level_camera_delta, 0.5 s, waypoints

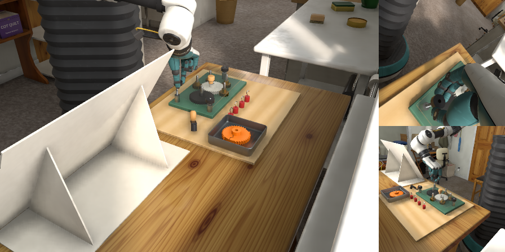R -28 464 926, 0 100 0, 15 0 99, 16, tips 15 32 124, 24 65 125, 6 62 125, -10 43 56, -22 41 51. Base. Camera 550, 0 56 83, 100 -1 0

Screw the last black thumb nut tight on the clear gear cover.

R495503498500432500485t501511497i498493498m500496499r499500500l500500500 B500500500
